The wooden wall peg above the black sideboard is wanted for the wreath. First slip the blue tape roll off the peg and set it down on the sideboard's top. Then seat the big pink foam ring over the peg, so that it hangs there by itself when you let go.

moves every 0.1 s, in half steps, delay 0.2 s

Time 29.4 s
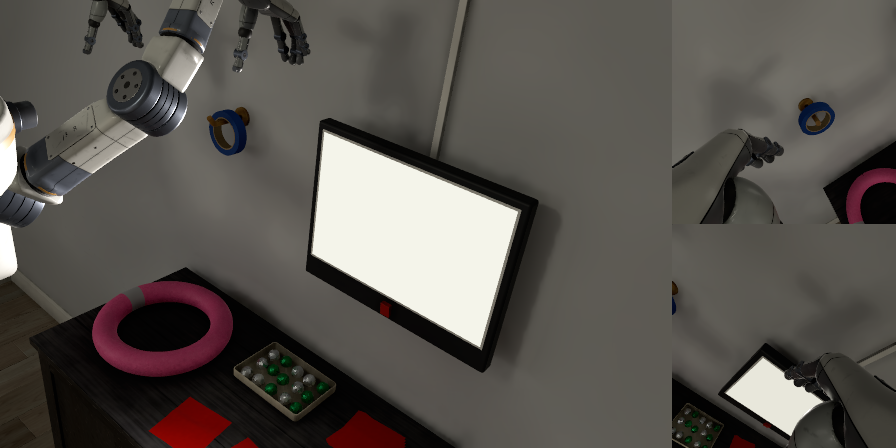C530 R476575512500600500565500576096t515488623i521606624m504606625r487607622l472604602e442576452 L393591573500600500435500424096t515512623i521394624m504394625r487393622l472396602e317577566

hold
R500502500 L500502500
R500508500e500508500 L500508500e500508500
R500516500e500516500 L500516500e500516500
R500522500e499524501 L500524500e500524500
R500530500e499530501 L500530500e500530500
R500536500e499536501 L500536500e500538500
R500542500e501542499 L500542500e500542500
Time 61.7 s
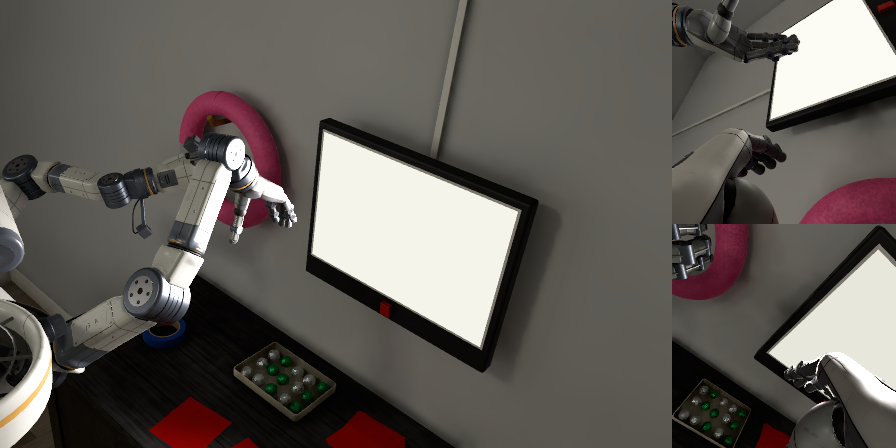C530 R476658512500600501565500576096t515488623i521606624m504606625r487607622l472604602e442658452 L448653564564500577430542558084t515503624i521404626m504404625r488403622l472403606e339672571

hold
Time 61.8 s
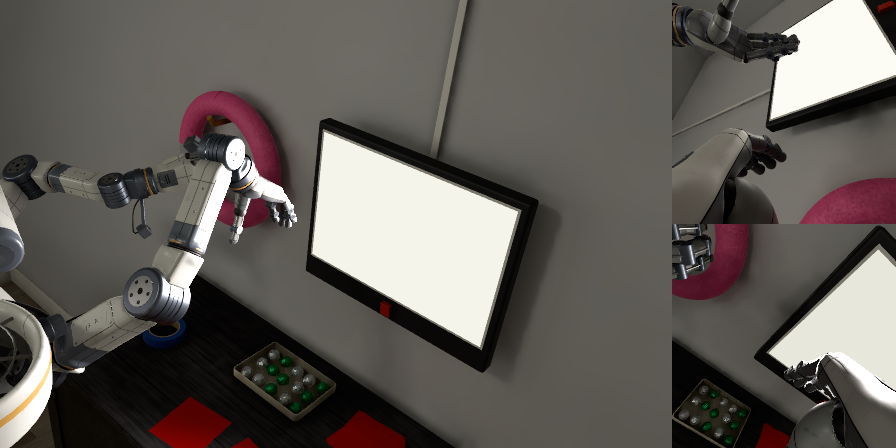C530 R476658512500600501565500576096t515488623i521606624m504606625r487607622l472604602e442658452 L448653564564500577430542558084t515503624i521404626m504404625r488403622l472403606e339672571

done
